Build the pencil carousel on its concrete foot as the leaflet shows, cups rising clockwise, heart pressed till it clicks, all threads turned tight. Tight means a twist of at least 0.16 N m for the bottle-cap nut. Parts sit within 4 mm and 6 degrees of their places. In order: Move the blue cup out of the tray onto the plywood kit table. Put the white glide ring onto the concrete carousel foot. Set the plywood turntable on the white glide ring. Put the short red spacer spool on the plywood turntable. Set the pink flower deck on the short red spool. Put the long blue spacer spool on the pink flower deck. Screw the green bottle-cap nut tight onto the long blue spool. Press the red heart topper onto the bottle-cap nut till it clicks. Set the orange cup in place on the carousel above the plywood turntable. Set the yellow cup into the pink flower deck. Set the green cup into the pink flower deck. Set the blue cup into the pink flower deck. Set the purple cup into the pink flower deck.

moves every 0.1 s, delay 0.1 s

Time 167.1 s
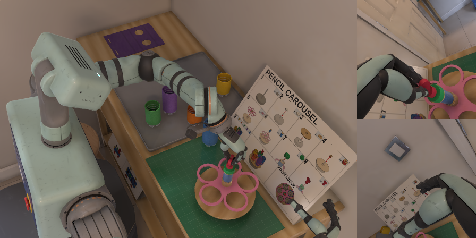C549 R574689352478507597591537518081t513490603i518589604m503590605e502713278 L541726407503600502415502553002t513472605i518457605m502458606e480702478

L498496501m502511494
Lt502474489i498515492
Lt502480493i499512495m502509496
Lt500493498i500504498m498504498
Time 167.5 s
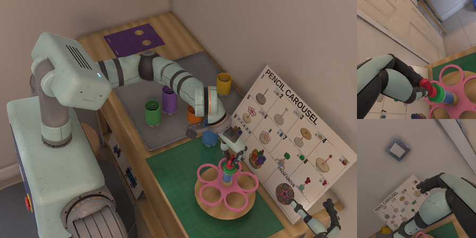C549 R574689352478507597591537518081t513490603i518589604m503590605e502713278 L541726407503600502415502553002t513472605i518456605m506458607e479702478

L497495500t499500500i500499500m497500500
Lt499501500i499499500m497499499
Lt499502500i499499500m499499499
Lt500502500i499498500m499498499
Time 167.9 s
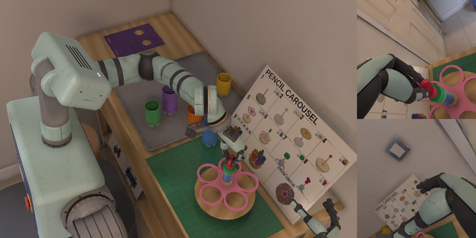C549 R574689352478507597591537518081t513490603i518589604m503590605e502713278 L541725407503600502415502553007t513474605i518454606m502456607e480701478

L499499502t500505499i500495499m499493499
L500497504500499500500t500508499i500488499m499485498
L501496508500497500500t500512500i500484500m501486499
L503502517500494500500t500515500i500482500m501485499
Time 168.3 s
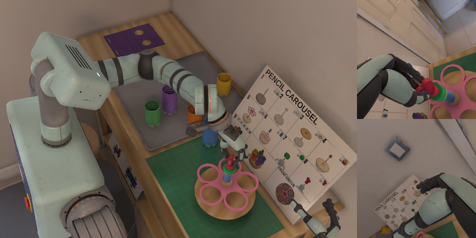C549 R574689352478507597591537518081t513490603i518589604m503590605e502713278 L541725408503600502415502552020t513479604i518447605m502447605e479701479

L504510526500492500500t500517500i500482500m502482500
L504518534499489501500t500519500i500482500m501480500
L504522540499486501500t500515500i500485500m501483500
L501522544499484500500t500508500
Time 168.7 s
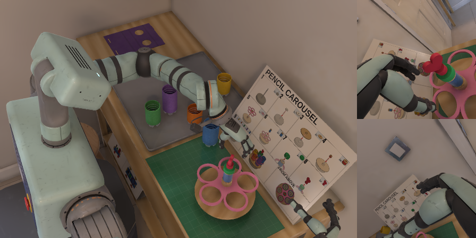C549 R574689352478507597591537518081t513490603i518589604m503590605e502713278 L544732423502600501407501536067t513502605i518422606m503423605e475705487

L497521545499483500500t500501500
L493518544499483500500
L490515542500483501500
L487512541500483501500
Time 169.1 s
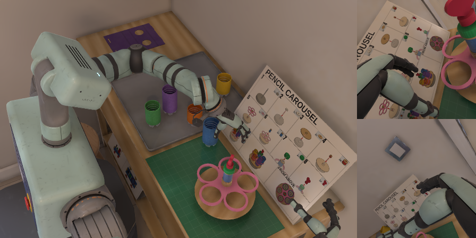C549 R574689352478507597591537518081t513490603i518589604m503590605e502713278 L543740440502600500401502514072t513503605i518418605m504419605e468709495

L485509540499483500500
L484506538499482500500
L482505537500482501500
L481504535500483501500
